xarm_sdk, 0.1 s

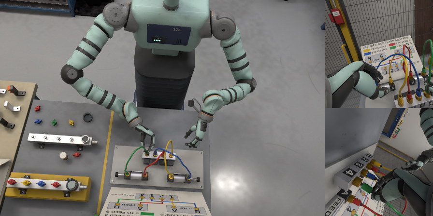R 538 -57 956, 95 3 -31, 1 99 12, 3, tips 11 29 106, 18 46 106, 3 44 108. L 512 113 1053, 25 -53 -81, -97 -20 -17, 21, tips 12 -22 105, 18 -56 105, 3 -57 105. Base. Camera 859 -43 2120, -42 4 -91, -5 100 6
right.set_servo_cartesian([537.8, -56.5, 956.2, 159.8, 70.4, 160.4])
right.set_gripper_position(35)
right.move_thumb(11.4, 29.0, 105.6)
right.move_index(18.0, 45.7, 105.5)
right.move_middle(3.3, 44.2, 107.6)
left.set_servo_cartesian([512.0, 113.0, 1053.0, -168.5, -34.4, -85.0])
left.set_gripper_position(226)
left.move_thumb(12.5, -22.4, 104.5)
left.move_index(17.8, -56.2, 105.1)
left.move_middle(3.2, -56.7, 105.4)
base.move(0.0, 0.0, 0.0)

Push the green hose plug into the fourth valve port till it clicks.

right.set_servo_cartesian([537.3, -56.5, 945.7, 160.6, 69.8, 161.2])
right.set_gripper_position(0)
right.move_thumb(14.4, 48.0, 98.6)
right.move_index(16.0, 30.7, 101.5)
right.move_middle(4.3, 35.3, 102.6)
left.set_servo_cartesian([512.8, 112.9, 1052.6, -168.5, -34.4, -85.0])
left.set_gripper_position(231)
left.move_thumb(12.3, -21.6, 104.4)
left.move_index(17.8, -56.2, 105.0)
left.move_middle(3.2, -57.3, 105.3)
base.move(-0.1, -0.1, 0.0)
